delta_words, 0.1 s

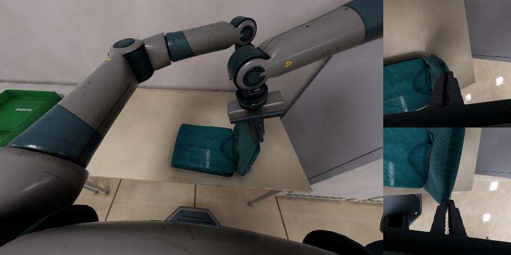R 224 377 247, 42 91 -7, 90 -42 -14, 7. L 259 377 467, 42 91 -6, 90 -42 -13, 7. Base. Head 5 52. Camera 709, 0 79 61, 100 0 0

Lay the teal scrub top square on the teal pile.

R left 30 down 14 away 4 tipaway 0 close 1 L left 30 down 15 away 4 tipaway 0 close 2
